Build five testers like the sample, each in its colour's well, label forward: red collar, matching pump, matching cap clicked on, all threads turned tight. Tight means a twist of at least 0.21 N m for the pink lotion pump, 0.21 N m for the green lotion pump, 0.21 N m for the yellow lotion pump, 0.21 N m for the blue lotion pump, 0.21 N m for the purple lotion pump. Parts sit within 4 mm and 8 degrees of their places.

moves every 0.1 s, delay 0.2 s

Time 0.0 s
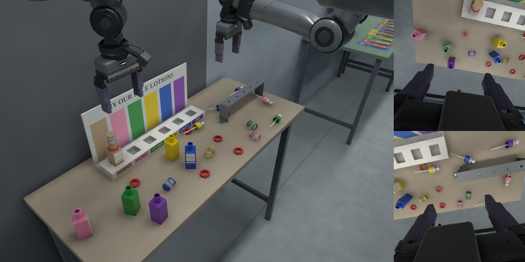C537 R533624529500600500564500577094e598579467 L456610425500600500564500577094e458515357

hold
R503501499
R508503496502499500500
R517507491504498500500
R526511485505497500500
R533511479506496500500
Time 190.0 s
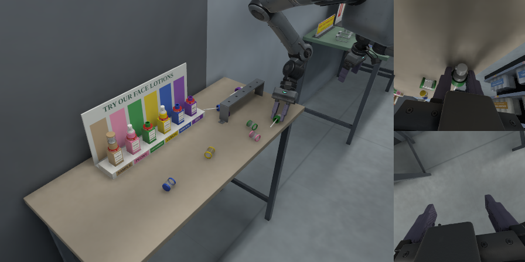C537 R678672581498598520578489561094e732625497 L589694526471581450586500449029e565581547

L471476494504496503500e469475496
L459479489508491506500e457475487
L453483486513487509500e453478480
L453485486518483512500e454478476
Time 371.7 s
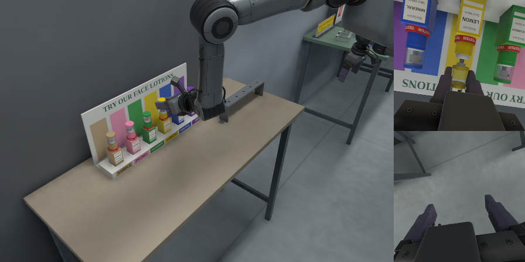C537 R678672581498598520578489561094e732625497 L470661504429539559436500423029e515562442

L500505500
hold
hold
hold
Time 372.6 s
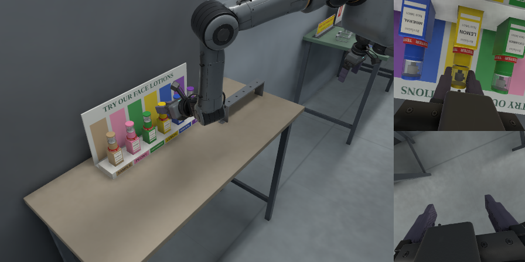C537 R678672581498598520578489561094e732625497 L469665503429539559436500423029e515566442

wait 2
L500503500
L501506501
L501508500
L501511499
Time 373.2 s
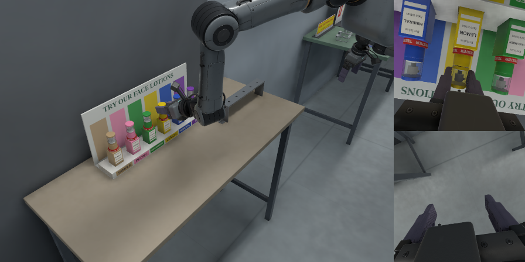C537 R678672581498598520578489561094e732625497 L469665503429538559436500423029e516567443

L501512499
hold
hold
L502508499
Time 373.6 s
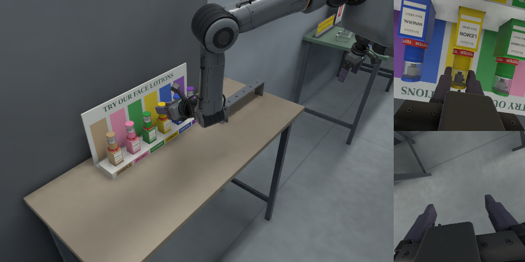C537 R678672581498598520578489561094e732625497 L469665504429537560436500423029e516568443

L502506499
L502504499
L502502498499500498513
hold
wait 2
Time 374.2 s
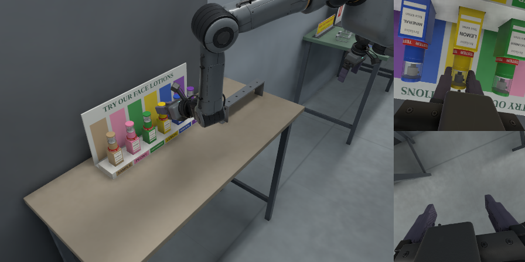C537 R678672581498598520578489561094e732625497 L469665504429538560436501423029e516567443

hold
L499499501
hold
L500500500
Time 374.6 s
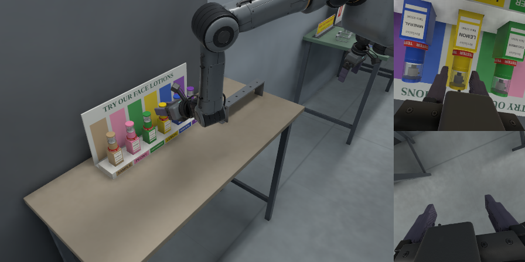C537 R678672581498598520578489561094e732625497 L469665503429539559436501423042e516567443

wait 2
L504495497
L508489493499500499500
L515484487494501493500
L521481481488501486500
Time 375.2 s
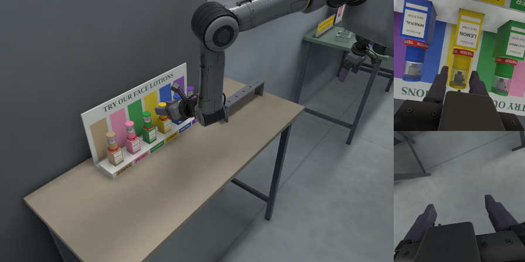C537 R678672581498598520578489561094e732625497 L471664503429539559436501423042e515564442

L525481478483500481500e503425490
L527482478481500477500e510424493
L526485479483500479500e513435496
L522488482485500483500
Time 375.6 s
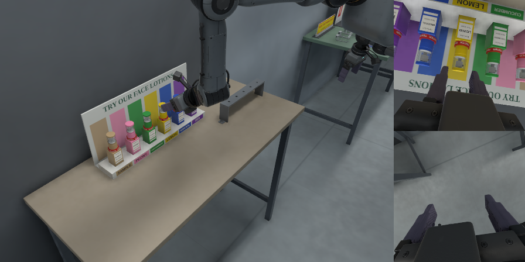C537 R678672581498598520578489561094e732625497 L480656495441564549436500423042e516534439

L516491488491500489500
L509493492496500494500
L505497496
hold
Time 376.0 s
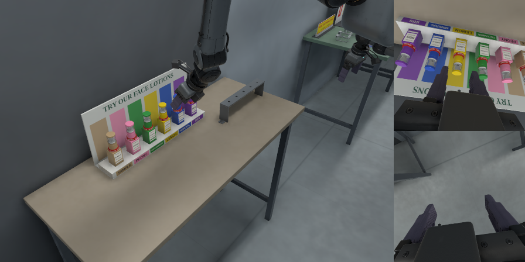C537 R678672581498598520578489561094e732625497 L488651488457583536436500423042e520520439

hold
hold
hold
hold
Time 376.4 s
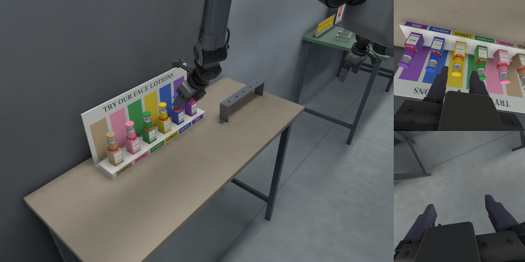C537 R678672581498598520578489561094e732625497 L489650487458583536436500423042e520519439

hold
hold
hold
hold
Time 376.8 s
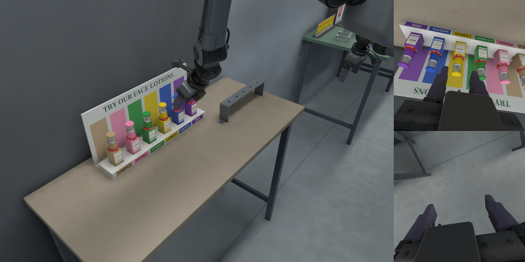C537 R678672581498598520578489561094e732625497 L489650487458583536436500423042e520519439

hold
hold
hold
hold
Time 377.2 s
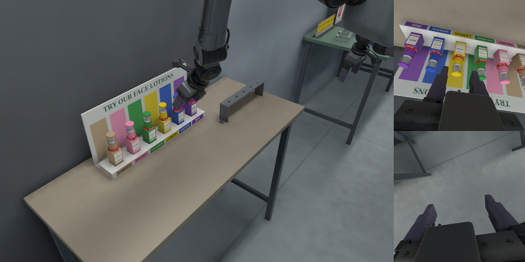C537 R678672581498598520578489561094e732625497 L489650487458583536436500423042e520519439

done
